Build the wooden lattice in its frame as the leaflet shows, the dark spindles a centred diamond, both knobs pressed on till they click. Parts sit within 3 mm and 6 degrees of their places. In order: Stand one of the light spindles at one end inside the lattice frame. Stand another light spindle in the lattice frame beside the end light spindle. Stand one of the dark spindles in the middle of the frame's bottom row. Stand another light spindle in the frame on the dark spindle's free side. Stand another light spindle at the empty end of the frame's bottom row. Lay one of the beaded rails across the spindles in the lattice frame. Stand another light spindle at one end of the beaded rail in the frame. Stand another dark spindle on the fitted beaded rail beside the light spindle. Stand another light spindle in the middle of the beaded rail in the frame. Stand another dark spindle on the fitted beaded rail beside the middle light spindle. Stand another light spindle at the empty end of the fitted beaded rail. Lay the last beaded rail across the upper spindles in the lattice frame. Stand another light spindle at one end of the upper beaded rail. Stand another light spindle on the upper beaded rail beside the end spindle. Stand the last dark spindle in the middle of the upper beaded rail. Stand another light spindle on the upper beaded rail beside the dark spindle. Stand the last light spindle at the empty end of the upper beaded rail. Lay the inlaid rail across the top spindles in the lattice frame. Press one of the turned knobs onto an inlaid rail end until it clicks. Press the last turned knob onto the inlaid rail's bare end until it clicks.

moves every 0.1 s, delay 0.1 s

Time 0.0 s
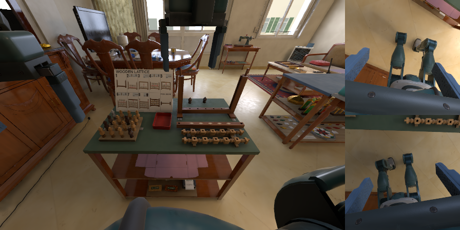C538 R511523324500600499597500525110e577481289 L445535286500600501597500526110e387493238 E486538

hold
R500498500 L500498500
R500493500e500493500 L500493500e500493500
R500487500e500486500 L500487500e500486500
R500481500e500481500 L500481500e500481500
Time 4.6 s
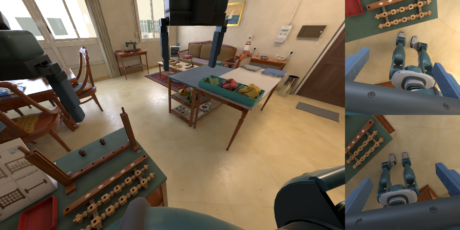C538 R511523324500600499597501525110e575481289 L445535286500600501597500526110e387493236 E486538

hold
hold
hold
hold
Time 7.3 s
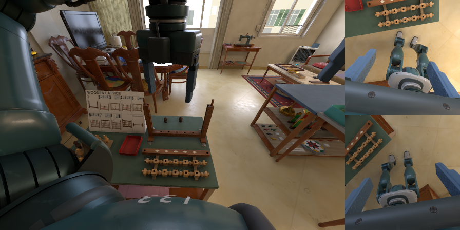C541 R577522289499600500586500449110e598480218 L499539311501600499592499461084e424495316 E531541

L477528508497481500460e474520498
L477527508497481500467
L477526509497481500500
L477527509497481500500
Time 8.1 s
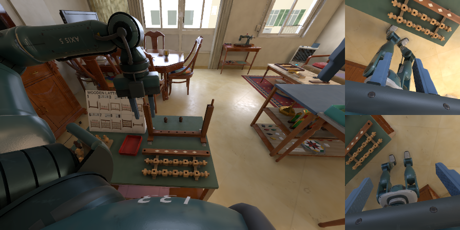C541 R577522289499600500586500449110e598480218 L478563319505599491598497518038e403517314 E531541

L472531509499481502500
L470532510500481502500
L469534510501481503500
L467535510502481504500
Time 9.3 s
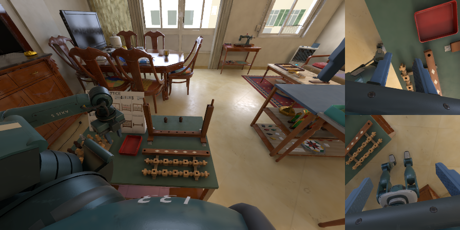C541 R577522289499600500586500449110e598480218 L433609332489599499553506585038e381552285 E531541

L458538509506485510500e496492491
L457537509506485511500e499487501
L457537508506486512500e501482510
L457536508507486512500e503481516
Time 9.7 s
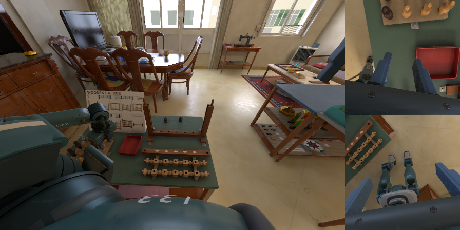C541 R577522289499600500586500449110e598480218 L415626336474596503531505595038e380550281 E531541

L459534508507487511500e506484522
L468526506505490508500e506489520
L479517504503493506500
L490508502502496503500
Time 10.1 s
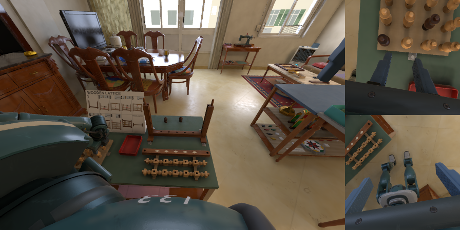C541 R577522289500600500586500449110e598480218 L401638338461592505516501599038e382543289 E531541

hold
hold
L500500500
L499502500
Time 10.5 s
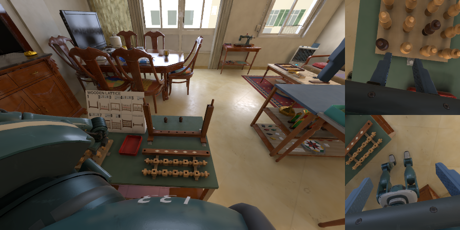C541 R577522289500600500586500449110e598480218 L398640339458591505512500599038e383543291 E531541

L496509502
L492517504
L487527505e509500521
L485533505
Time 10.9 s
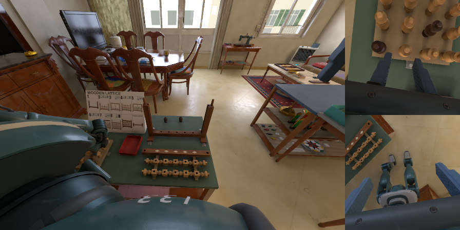C541 R577522289500600500586500449110e598480218 L395645340458591505512500599038e384543293 E531541

L487530504
L490522503
L494511501
L498503500
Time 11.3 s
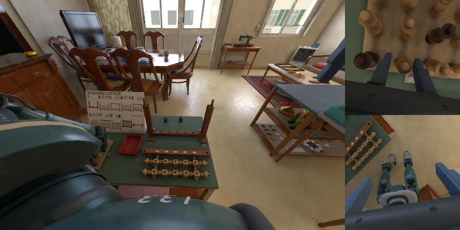C541 R577522289500600500586500449110e598480218 L391657341458591505512500599038e389545302 E531541

L500500500
L500500500500500500477
hold
hold
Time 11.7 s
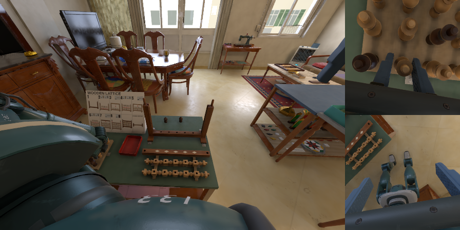C541 R577522289500600500586500449110e598480218 L390658341458591505512500599027e389545303 E531541

hold
L500498500
L501491500
L501480500500501500500
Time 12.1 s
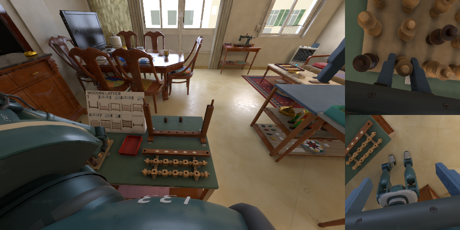C541 R577522289500600500586500449110e598480218 L390657341458591505512500599025e389545303 E531541

Re500501500 L502465501500505500500e486488475
L506455503500510500500
L515455506500515501500
L528463511500518500500
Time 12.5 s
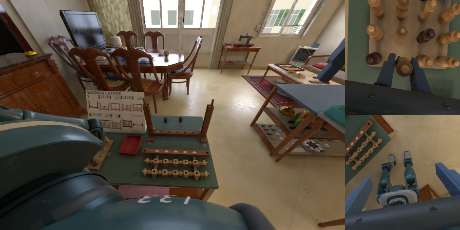C541 R577522289500600500586500449110e598480218 L392641342459591509522500597025e383540293 E531541

L540478515500519500500
L548490518500518500500
L553498519500517500500
L554501519500516500500
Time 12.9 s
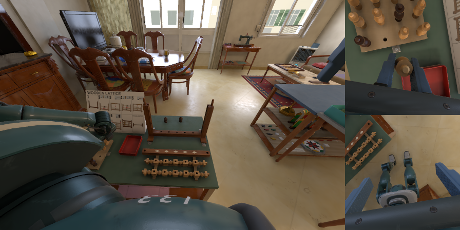C541 R577522289500600500586500449110e598480218 L410633349463591520547500588025e384540293 E531541

L554503518500516500500
L554503518500516500500
L554503517500516500500
L554503516500516500500
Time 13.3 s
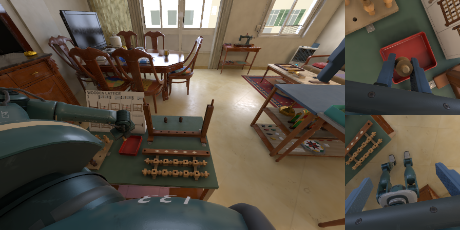C541 R577522289500600500586500449110e598480218 L433634356469591528567500574025e392545307 E531541

L555503514500516500500e529510530
L555502513500517499500e533508529
L556502512500517499500
L556503510500517500500
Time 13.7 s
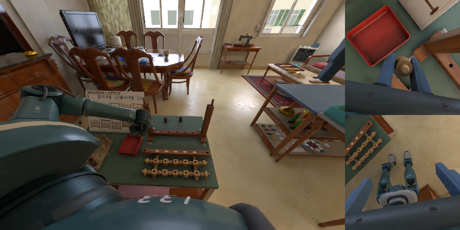C541 R577522289500600500586500449110e598480218 L457634362476591535583500556025e404549320 E531541

L557503509500517500500
L556503508500518499500
L556503507500518499500
L557502505500517500500
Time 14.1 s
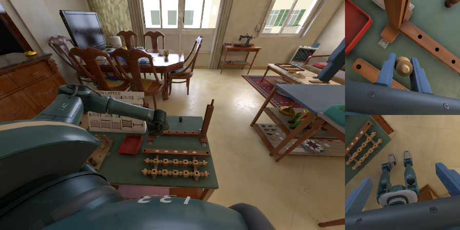C541 R577522289500600500586500449110e598480218 L478636365485591539593500536025e419553330 E531541

L558502504500517500500
L557503504500518499500
L557503504500518499500
L557503504500518500500e543501507
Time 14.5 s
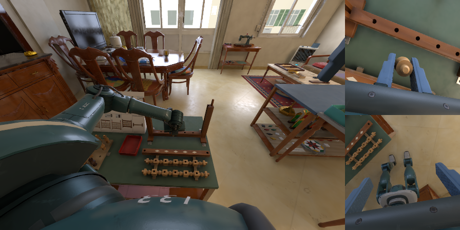C541 R577522289500600500586500449110e598480218 L506637368497591542600500507025e436557335 E531541

L555504508500518500500e542502504
L551506513500518499500
L543510523500519499500
L534513530500518500500
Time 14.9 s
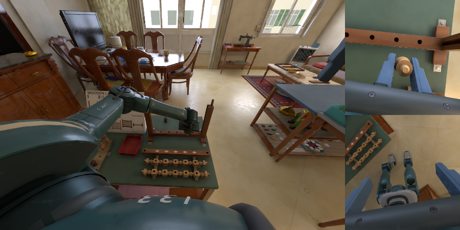C541 R577522289500600500586500449110e598480218 L529639372508591541598500480025e454558337 E531541

L522512529500514500500
L512509522501509499500
L504504513501505499500
hold
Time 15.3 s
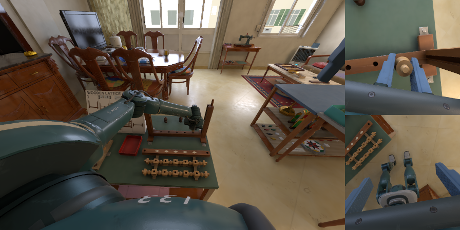C541 R577522289500600500586500449110e598480218 L537643382515591539593500464025e464562336 E531541

hold
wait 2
L500501500
L500503499
L501505498
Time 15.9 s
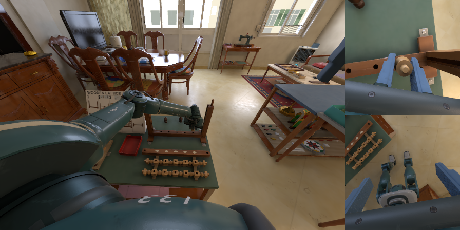C541 R577522289500600500586500449110e598480218 L537644383516590540593500462025e465562336 E531541

L502505498
L502505499
L501505499
L500506500
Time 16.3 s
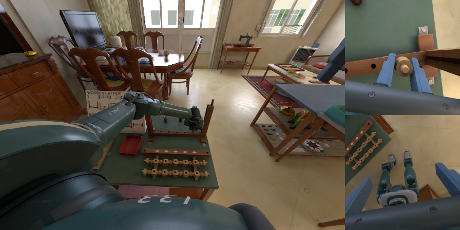C541 R577522289500600500586500449110e598480218 L538646382516590539593500462025e466563335 E531541

L499506500
L499506500
L500506500
L500506500
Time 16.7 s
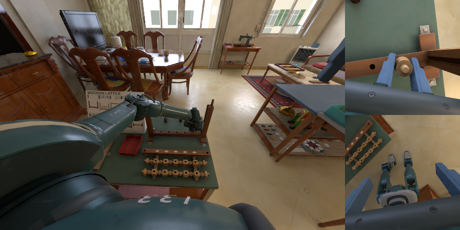C541 R577522289500600500586500449110e598480218 L538648382516590540593500462025e466565335 E531541

hold
hold
L500502500499500500513
hold
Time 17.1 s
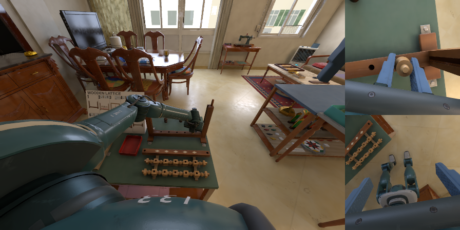C541 R577522289500600500586500449110e598480218 L538649383516590540593500462025e467565334 E531541

hold
hold
hold
L498497496500498500500
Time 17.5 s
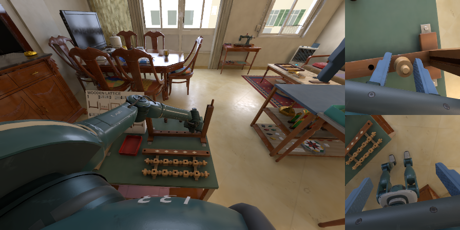C541 R577522289500600500586500449110e598480218 L538650382516591539593499462038e467566334 E531541

L495492489500494500500
L489486479501490501500
L483481469501485501500
L474482469500482500500
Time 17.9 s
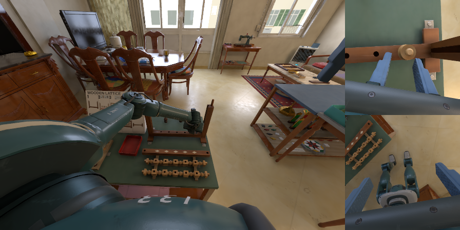C541 R577522289499600500586500449110e598480218 L535646376511590541596500472038e464563335 E531541

L464485476500481500500
L454490485500481500500
L447494492500480500500
L443497497499480500500
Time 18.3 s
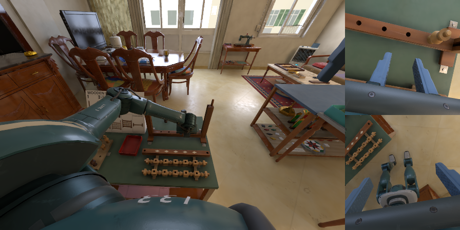C541 R577522289499600500586500449110e598480218 L521640367502590543600500496038e451559337 E531541

L441497497499481500500
L441497497500481501500
L442497497500481501500
L443498497500481500500
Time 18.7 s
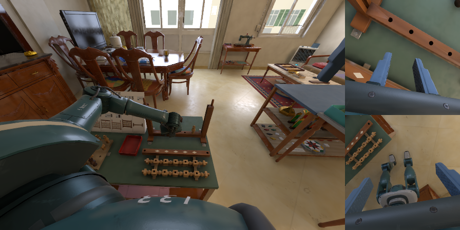C541 R577522289499600500586500449110e598480218 L497639366490591541597500524038e434557335 E531541

L443497496500481500500
L443497495500481501500
L443497495500482501500
L443497494499483500500
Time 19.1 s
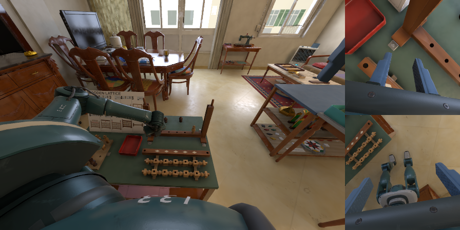C541 R577522289499600500586500449110e598480218 L469637364477590536585500553038e417554328 E531541

L443496494499483500500
L444496493500482500500
L445496493500483501500
L445496493500484501500
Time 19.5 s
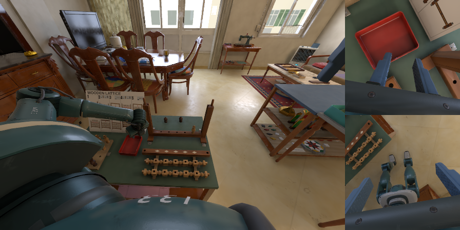C541 R577522289499600500586500449110e598480218 L445636361469591529568500573038e403550319 E531541

L444496492500484500500
L444496491500484500500
L444496491500484500500
L445498491500484500500
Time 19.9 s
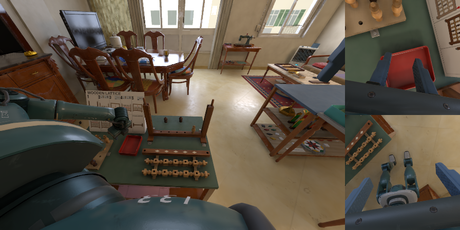C541 R577522289499600500586500449110e598480218 L421634358463591521549500587038e392545307 E531541

L446501491500483501500
L453512492500483501500
L464527493500483500500
L478532496500485500500
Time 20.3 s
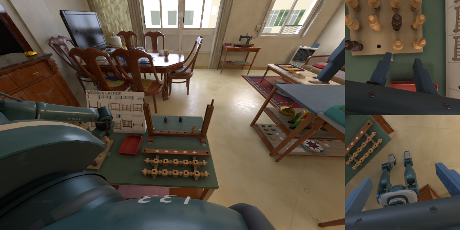C541 R577522289499600500586500449110e598480218 L401636355459591512529500596038e386541299 E531541

L491528499500490500500
L499517500500495500500
L500507499
hold
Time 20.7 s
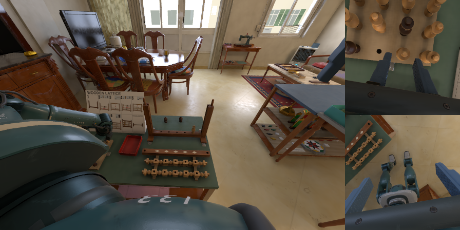C541 R577522289500600500586500449110e598480218 L395648353458591505513500599038e390545304 E531541

hold
L500501500
L499505501
L497510501
L493516501
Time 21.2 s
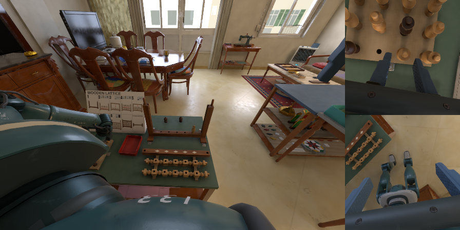C541 R577522289500600500586500449110e598480218 L395649353458591505513500599038e390545305 E531541

L491520501
L492518501
L494513501
L497506501
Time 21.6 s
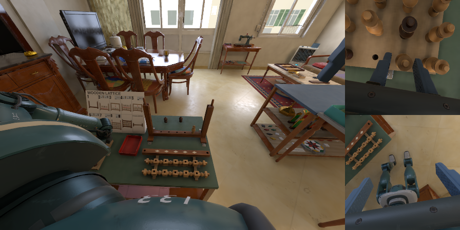C541 R577522289500600500586500449110e598480218 L392656354458591505513501599038e392548308 E531541

hold
hold
L500500500500500500477
hold
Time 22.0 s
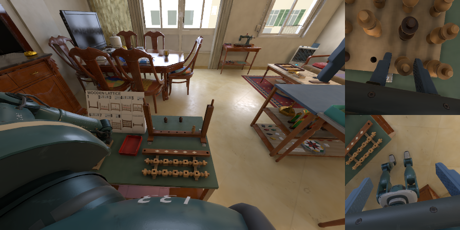C541 R577522289500600500586500449110e598480218 L391658354458591505513500599038e393549308 E531541

hold
hold
hold
hold
L500495500
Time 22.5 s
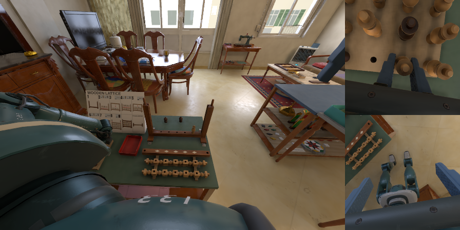C541 R577522289500600500586500449110e598480218 L391658354458591505513500599025e393549308 E531541

L501486500
L501473500500502500500
L503460501500507500500
Re499500500 L510455502500513500500e483485473
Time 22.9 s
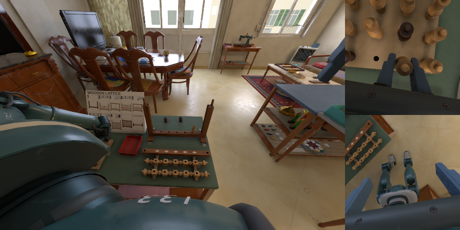C541 R577522289500600500586500449110e598480218 L391652354458591506514500599025e390546305 E531541

L520459503500517500500
L533470505500518500500
L543483507500518500500
L551493509500518500500
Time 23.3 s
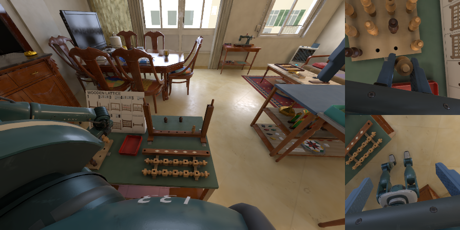C541 R577522289500600500586500449110e598479218 L402633356461591517539500592025e385541296 E531541

L555499509499517500500
L556501508499516500500
L556502508500516500500
L555503508500516500500
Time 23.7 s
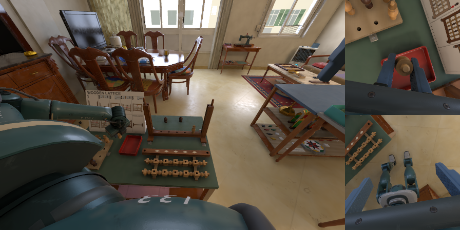C541 R577522289500600500586500449110e598479218 L425633359466591525561500579025e390544305 E531541

L555503507500516500500
L556503506500516500500e527508528
L556503507500516499500
L556503507500516499500
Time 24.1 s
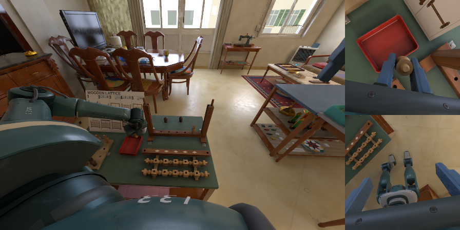C541 R577522289500600500586500449110e598479218 L449634362473591533578501563025e400549317 E531541

L555504505500516500500
L556504506500516500500
L556504506500516499500
L556504505500516499500
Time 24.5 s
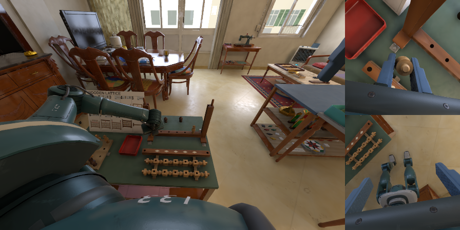C541 R577522289500600500586500449110e598479218 L473635365482591538590500543025e415553327 E531541

L556505504500516500500
L556505504500516500500
L556505504500516500500
L555505506500516499500e542505509
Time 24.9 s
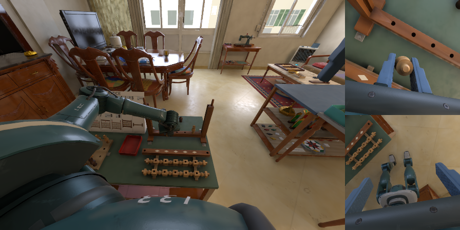C541 R577522289500600500586500449110e598479218 L497638367491591541598501520025e431557334 E531541

L555506510500516499500e543503507
L548509519500517500500
L537513530500518500500
L523514534500515499500
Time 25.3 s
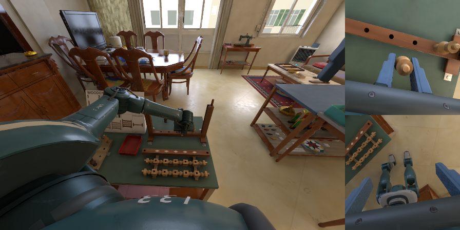C541 R577522289500600500586500449110e598479218 L519641373501591542600501496025e449559337 E531541

L512511529500510499500
L504506518501506499500
L500502508
hold
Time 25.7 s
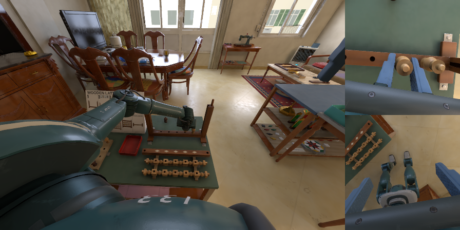C541 R577522289500600500586500449110e598479218 L524645383508591542598500482025e456562336 E531541

hold
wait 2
L500501500
L500503500
L500505500
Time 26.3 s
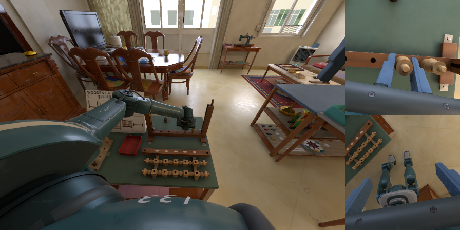C541 R577522289500600500586500449110e598479218 L524645383508590542598500482025e456562336 E531541

L499505500
L499506500
L500506500
L500506500
